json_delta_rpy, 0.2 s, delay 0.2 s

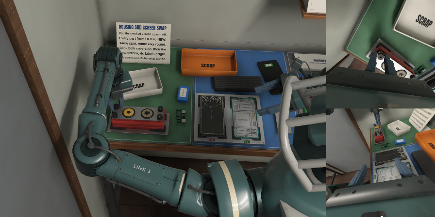R 365 4 148, 20 84 -51, 97 -24 0, 78. L 488 434 72, 1 0 -100, 19 -98 0, 21. Base. Camera -308 417 1010, 62 -11 -77, -17 -98 0

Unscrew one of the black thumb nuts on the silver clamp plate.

{"left": {"position": {"x": 0.2, "y": 0.0, "z": 0.3}, "rotation": {"roll": 0.3, "pitch": 0.0, "yaw": -24.0}}}
